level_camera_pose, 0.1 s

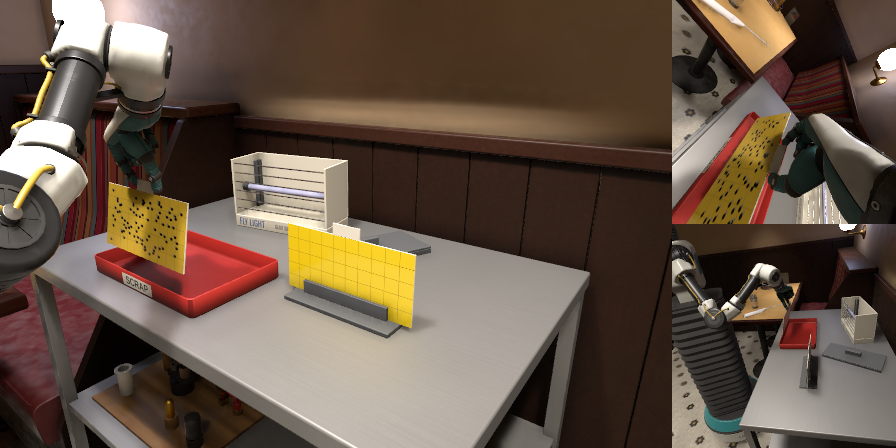R -316 180 758, 16 96 22, -79 -1 62, 30, tips 15 15 124, 15 77 126, 6 44 68, -10 41 61, -22 40 56. Base. Camera 367, -1 32 95, 100 2 0
R421545439516596522421499562030t500500500i500500500m500500500r500500500l500500500 B500500500

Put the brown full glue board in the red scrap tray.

R422545440515596521421499562015t500505499i501495499r500499500l500499501 B500499500
